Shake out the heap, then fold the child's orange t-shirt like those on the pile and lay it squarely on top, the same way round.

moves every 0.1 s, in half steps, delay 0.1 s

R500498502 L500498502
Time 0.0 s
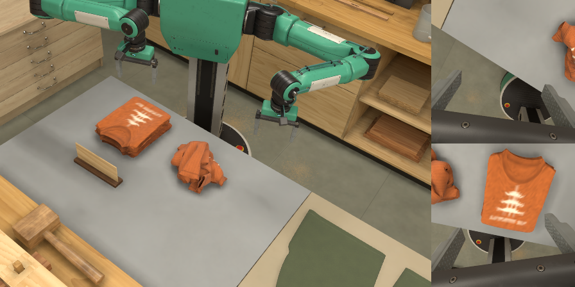C546 R452756569500600500403500523110e372714614 L569776530500600501402500522110e645733584

B500503498
B502510494
L500498502 B504520489
B506530483
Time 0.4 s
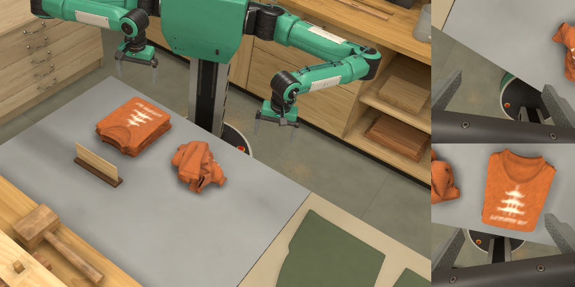C546 R453756569500600500403500524110e374713614 L569776529501600501403500523110e645733582

B508539477
B509547472
B511555468
B513560465
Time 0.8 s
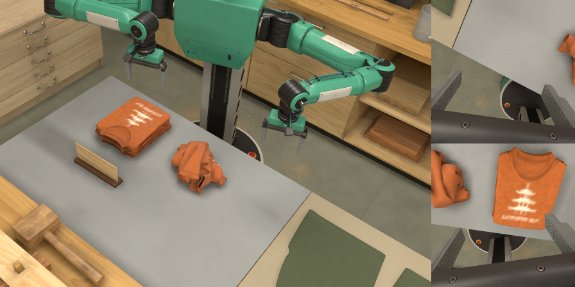C546 R462756565500600500405500531110e384714617 L575776517501600501405500530110e653733567

B514564463
R500500500 B514567461
B514568460
B514568460
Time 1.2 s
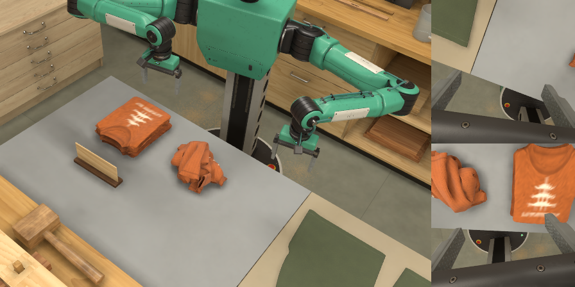C546 R475756559500600500409500541110e403714619 L582776499500600501409500541110e665733540

B514566461
B514563463
B513559466
B511553469
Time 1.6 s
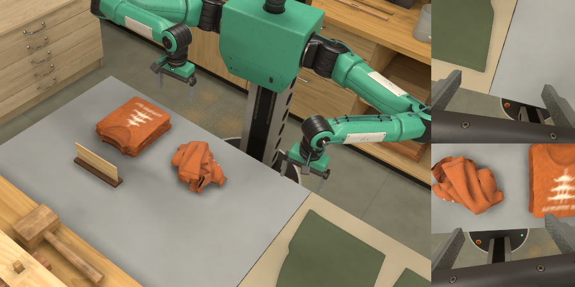C546 R487756552500600500414500551110e422714619 L587776480500600501414500551110e674733511

B509546473
B507537478
B505528484
B503518490
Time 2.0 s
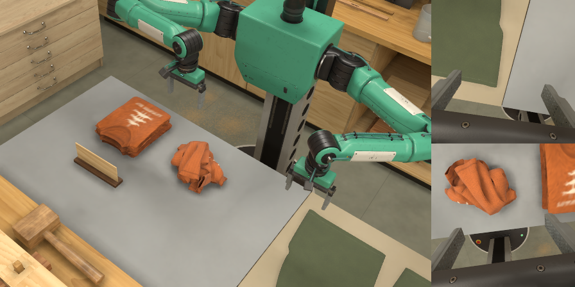C546 R494756546500600500418500557110e436714618 L588776468500600501417500556110e678733490

B502508495
hold
hold
hold
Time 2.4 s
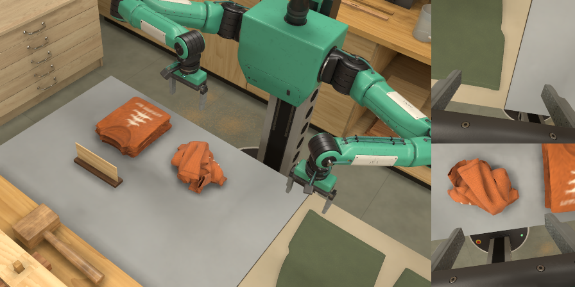C546 R495756545500600500419500559110e439714618 L588776465501600501419500558110e678733485

hold
hold
hold
hold
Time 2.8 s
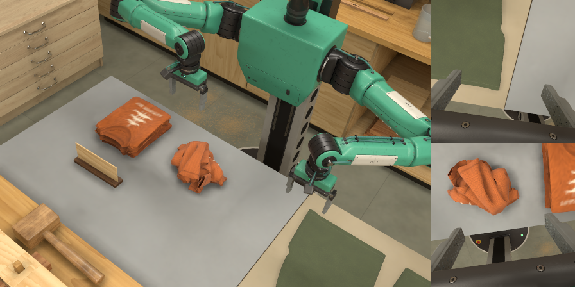C546 R496756545500600500419500559110e439714618 L588776464501600501419500558110e679733485

R490500513500504500500 L482506515500514500497
R483502522500506500500 L465514529500528500493
R478502527500506500500 L456516536500536500500
R478502527500508500500 L456516536498536500497
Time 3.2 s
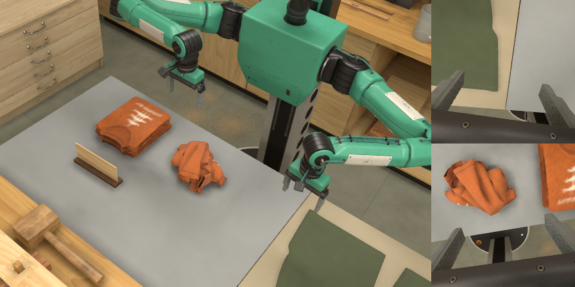C546 R494756547500600500420500561110e438714620 L585778467501600501425500566103e676733484

R480500527500508500500 L457518534498536500500
R482502526500508500500 L459518532500536500497
R480502525500508500500 L459516532500536500500
R480502525500508500500 L457516534500534500496e456498485
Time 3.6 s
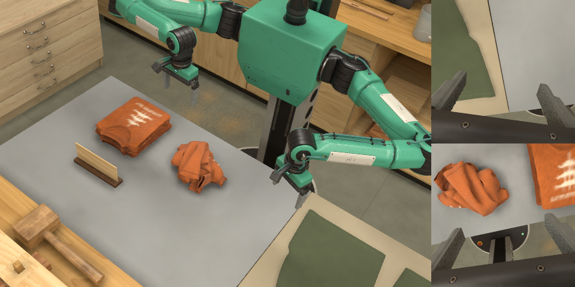C546 R489757552500600500424500565110e436716627 L575782475501600500447500585097e668734480

R480500525500506500500 L456518536500534500500
R480500525500506500500e493502531 L459516534500536502497
R480502525500508500500 L459516532500536502500
R480502525500508500500 L459518532500534500497
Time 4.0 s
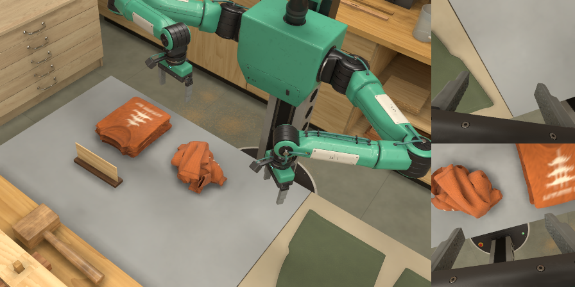C546 R485757557500600500427500569110e435717634 L567786481501600500468500595090e660735478

R480502525500508500500 L459520532500534500500
R480500525500508500500 L459516532500534500496
R480502525500508500500 L459516532500536500500
R482502526500506500500 L459516532500536500497
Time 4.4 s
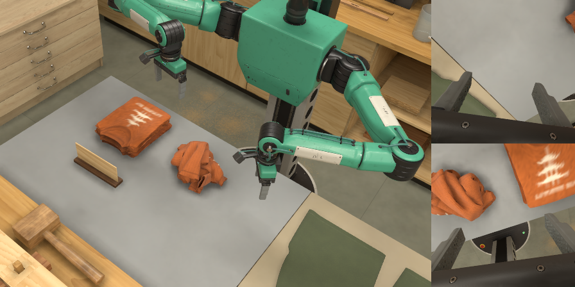C546 R480758562500600500432500573110e434718641 L558790487501600500493500600083e650736475

R482502526500508500500 L459518532500536502500
R482500526500508500500 L459518532500534502497
R480500523500508500500 L459518532500534500500
R480502523500506502500 L459518532500534500496
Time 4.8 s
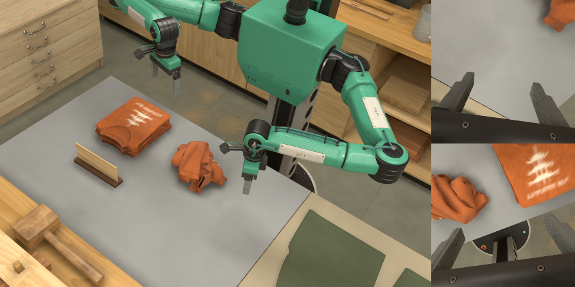C546 R476759568500600500436500577110e433720648 L548795495500600500522500597077e640739474

R482502524500506502500 L459516532500534500500
R482500526500508500500 L459518532500536502497
R482500526500508500500 L461518535500536502500e449502503
R482502524500508500500e502504531 L465516531500532500500e449504501
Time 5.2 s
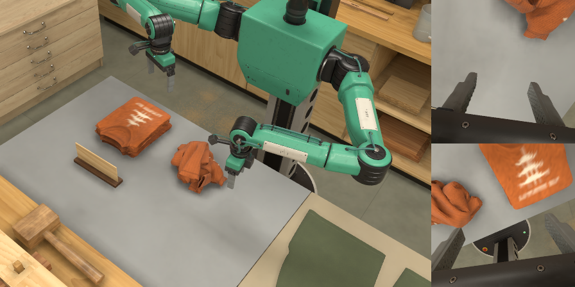C546 R471759573500600500441500580110e433722654 L539799502500600500547500588070e629741474

R490500515 L477508519500520500500
hold
hold
hold
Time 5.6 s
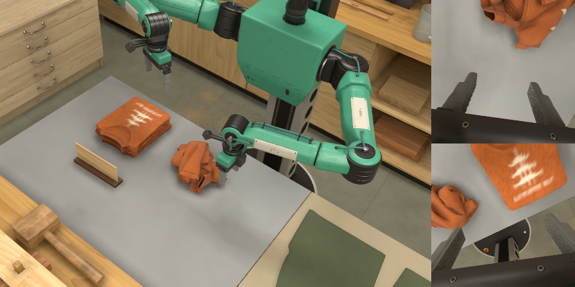C546 R469760575500600500443500582110e434723659 L534801505501600500557499582070e623742475

hold
hold
L502498502
R504496503 L504496503
hold
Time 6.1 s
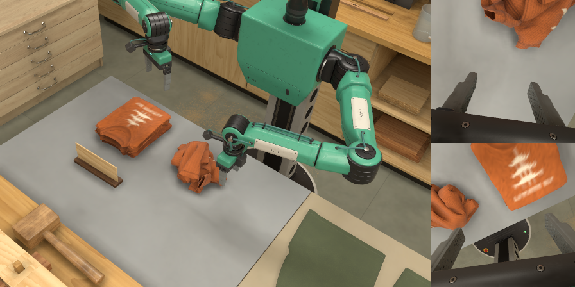C546 R469760575500600500443500582110e434723659 L534801505500600500557499582070e623742475

hold
hold
R524508473502506500493 L534482489508500513500
R542518448506514501486 L564464475515500524503
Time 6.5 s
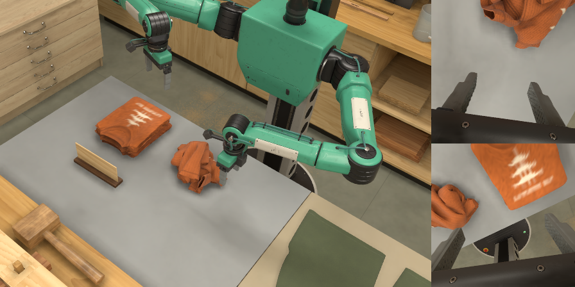C546 R469759575500600500443500582110e434723659 L535800505500600500557500582070e623741475

R556520433508518501500 L584458466520500529500
R556520433508518501493e505486400 L584456468522502530500
R550522437508516501500e510484402 L579456473520502529500
R547522440506516501492e516486403 L576454475520500529504
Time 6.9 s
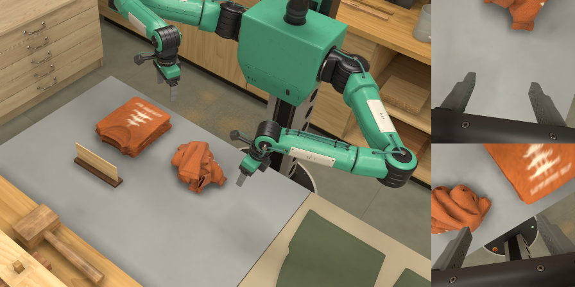C546 R479764562500600505453496588089e434720640 L550792499481597514558500582073e652743476

R549522439506518501500 L579454473520500529500
R550520437506518501493 L579454471520500529500
R550522437508516499500 L579454469520500529500
R549522439506516499493 L577454471520500529503
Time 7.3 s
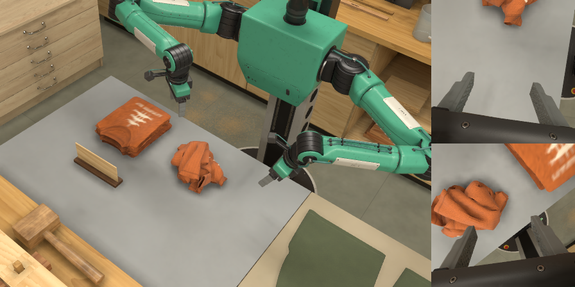C546 R489769549500599511464490593074e437718620 L566783493461588527558500582077e680744486

R549522439506516501500 L577452473520500529500
R548522438506518501493e539502415 L575454475518500527500
R548522438506518501500e542502419 L547470485512500516500
R547524440506516501497e544508422
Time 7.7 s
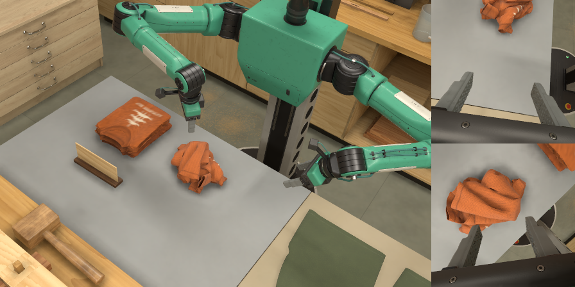C546 R499773535502599516476485596060e444719602 L582773486444573539557501582080e700743499

R542536452510514501500e543518427
R536548465512514502497e540522437 L495500503500500500500
R534554473512514504500 L499498504
R536552475512512504497
